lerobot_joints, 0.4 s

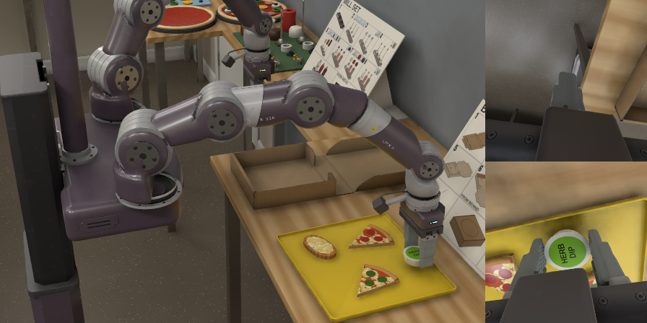R joints 15 67 3 57 0 49 -15, 599 -332 976, 5 -1 -100, 0 -100 1, 53. L joints 20 29 21 91 0 40 -20, 458 332 1063, 0 0 -100, -1 -100 0, 0. Torso joints 833. Base. Camera -118 -1418 1896, 25 84 -49, 96 -30 -1
{"right_j1.pos": 14.9, "right_j2.pos": 67.0, "right_j3.pos": 3.3, "right_j4.pos": 57.4, "right_j5.pos": 0.2, "right_j6.pos": 49.1, "right_j7.pos": -15.1, "right_grip.pos": 57, "left_j1.pos": 19.9, "left_j2.pos": 28.7, "left_j3.pos": 20.6, "left_j4.pos": 90.5, "left_j5.pos": -0.2, "left_j6.pos": 40.2, "left_j7.pos": -20.2, "left_grip.pos": 0, "t1.pos": 832.6, "forward.pos": 0.0, "left.pos": 0.0, "turn_left.pos": 0.0}

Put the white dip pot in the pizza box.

{"right_j1.pos": 14.9, "right_j2.pos": 65.8, "right_j3.pos": 2.9, "right_j4.pos": 57.7, "right_j5.pos": 0.2, "right_j6.pos": 50.4, "right_j7.pos": -15.1, "right_grip.pos": 55, "left_j1.pos": 19.9, "left_j2.pos": 28.7, "left_j3.pos": 20.6, "left_j4.pos": 90.5, "left_j5.pos": -0.2, "left_j6.pos": 40.2, "left_j7.pos": -20.2, "left_grip.pos": 0, "t1.pos": 832.6, "forward.pos": -0.1, "left.pos": 0.0, "turn_left.pos": 0.0}
